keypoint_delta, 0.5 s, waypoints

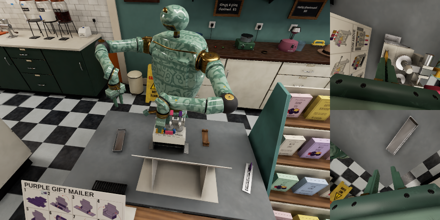R -288 623 780, 1 100 1, -61 1 -79, 30. L -25 672 601, -11 99 2, 14 0 99, 3. Base. Camera 858, 0 66 76, 100 -1 0

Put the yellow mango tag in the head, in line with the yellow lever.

R500500500 L484509503526502490527502499 B500500500
